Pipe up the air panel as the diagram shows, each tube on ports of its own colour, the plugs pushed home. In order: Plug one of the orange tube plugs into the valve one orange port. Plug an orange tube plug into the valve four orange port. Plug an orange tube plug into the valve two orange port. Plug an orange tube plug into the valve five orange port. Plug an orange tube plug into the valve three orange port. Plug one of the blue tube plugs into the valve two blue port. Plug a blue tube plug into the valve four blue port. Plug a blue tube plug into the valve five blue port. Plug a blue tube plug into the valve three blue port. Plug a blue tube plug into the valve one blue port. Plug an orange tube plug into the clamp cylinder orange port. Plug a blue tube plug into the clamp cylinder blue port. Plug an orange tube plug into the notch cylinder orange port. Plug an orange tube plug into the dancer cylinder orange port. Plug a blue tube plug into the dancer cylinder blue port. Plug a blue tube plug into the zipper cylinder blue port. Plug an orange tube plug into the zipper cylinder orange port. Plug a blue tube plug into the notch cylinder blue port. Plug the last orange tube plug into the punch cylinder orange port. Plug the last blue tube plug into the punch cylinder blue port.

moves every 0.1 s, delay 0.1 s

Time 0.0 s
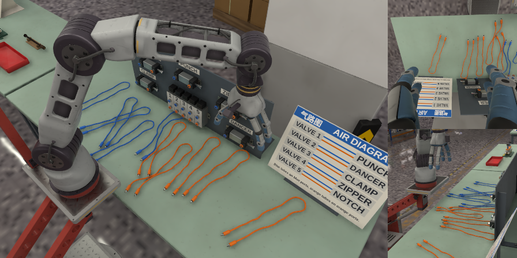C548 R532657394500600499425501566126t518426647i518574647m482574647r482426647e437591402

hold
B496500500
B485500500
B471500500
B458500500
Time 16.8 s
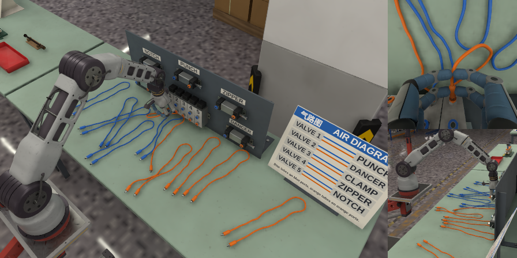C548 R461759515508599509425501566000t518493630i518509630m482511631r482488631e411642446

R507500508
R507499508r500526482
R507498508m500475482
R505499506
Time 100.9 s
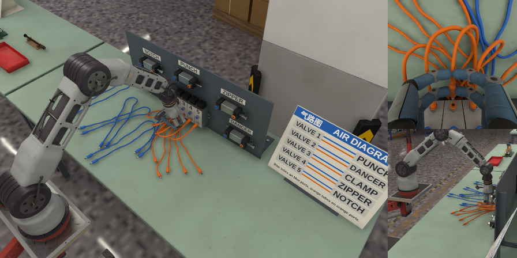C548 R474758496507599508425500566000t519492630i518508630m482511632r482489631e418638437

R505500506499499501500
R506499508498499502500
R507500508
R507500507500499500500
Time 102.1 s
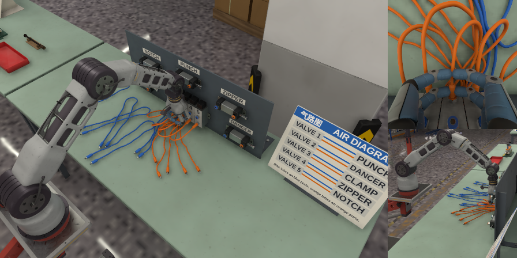C548 R479758501504600505423500564000t519492630i518508630m482511631r482489631e421645440

R502500502
R499500499
R498500499
R498500499r500527481
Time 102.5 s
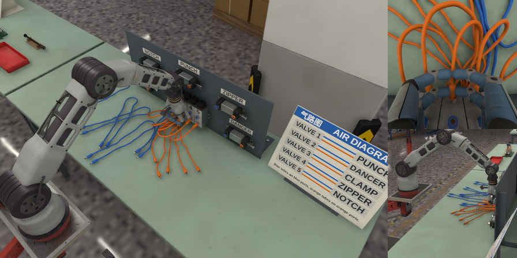C548 R479758501505600506423500564000t519492630i518508630m482511631r482488632e421644440

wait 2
R499500499t500513490i500480486m500477483r500524483
Rt500505495i500490493m500487491r500514491
Rt500496499i500503499m500500497r500501497
Rt499493500i500507500m500505499r500496499
Rt499492501i500509501m500505499r500496499
Ri500507502m500505501r500496500
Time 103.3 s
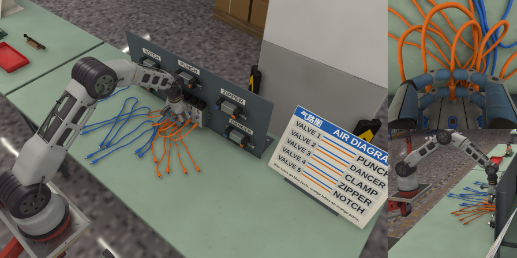C548 R478758501505600505423500564005t519489629i518510629m482512630r482487630e421644440

Rt500498501i500503501m500505501
hold
Rt500501500i500499500m500504501
hold
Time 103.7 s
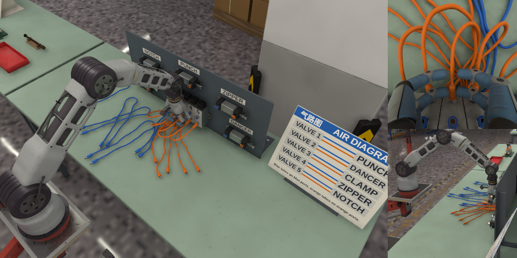C548 R478758501505600506423500564015t518484631i518515631m482515630r482485630e421644440

R500500500m500504502
R500499500
R499497499500501500500r500499501
R497493497500502500500r500500501
R492487491500507500500m500499500r500501500
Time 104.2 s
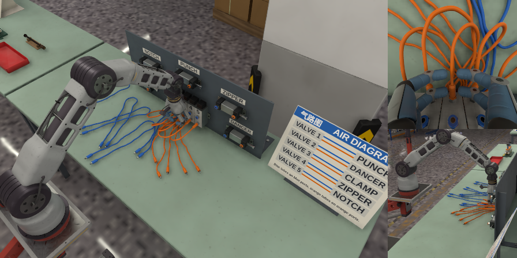C548 R478757500505600506424500565015t518485631i518515631m482518631r482484631e420643439

R485482483500515500500m500498500
R480480477499523500500m500497499
R476480473499530500500
R475483474500537500500
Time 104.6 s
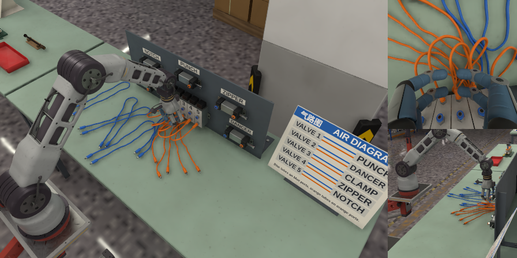C548 R471749492506600504444500583015t518485631i518515631m482516631r482484631e415634434

R475487478500544500500
R477492482499549500500
R479494485499552500500
R480495487499553500500
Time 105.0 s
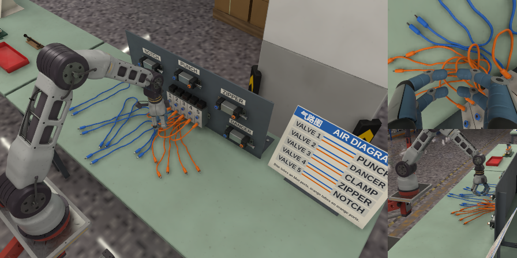C548 R460744483508600499509500600015t518485631i518515631m482516631r482484631e407624428

R480495488500553500500
R480496488500554500500
R479495487499554501500
R479496487499554501500
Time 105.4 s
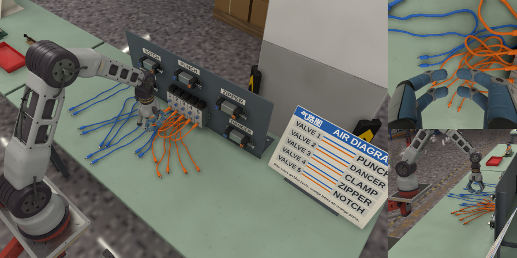C548 R451742478505600494578500562015t518485631i518515631m482515631r482484631e402620425

R480495487499554500500
R480496487499553500500
R481496487500552500500
R483496489500548500500
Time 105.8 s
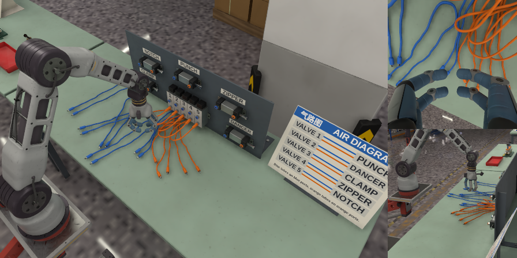C548 R442740472499600492599500487015t518485631i518515631m482515631r482484631e398617422

R486496491499540500500
R490498493499527500500
R494499496500514500500
R498499499500506501500
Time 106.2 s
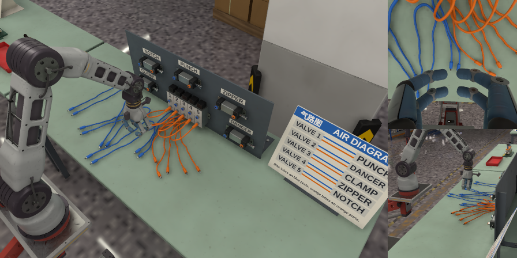C548 R436739468495600494579500438015t518485631i518515631m482515631r482484631e395613418

hold
R500501500500500500500
hold
hold
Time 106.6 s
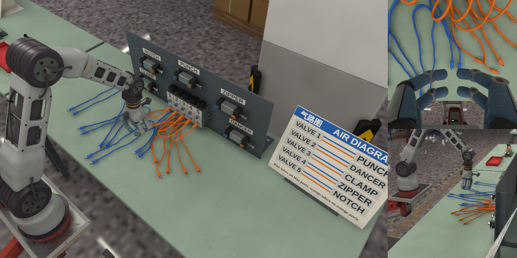C548 R436739468495600494578500437015t518485631i518515631m482515631r482484631e395613418

R500505500500500499500
R500513500499501497500
R500531502499502492500
R500547503499503489500
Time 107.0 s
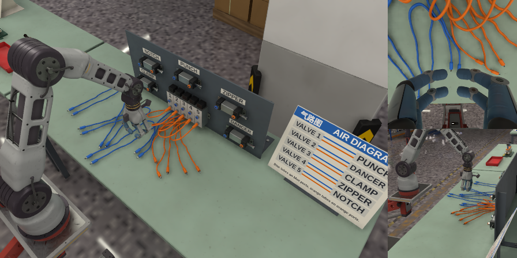C548 R436743468498600493577497436015t518485631i518515631m482515631r482484631e395614419

R499553502498502490500
R500549501499501493500
R500536501
R500523500
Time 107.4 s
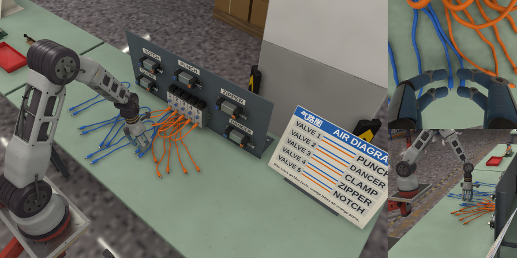C548 R436765469510599491574486434015t518485631i518515631m482515631r482484631e400623431

R499512500
R499506501
R498502501500502500500
R497501502500503502500
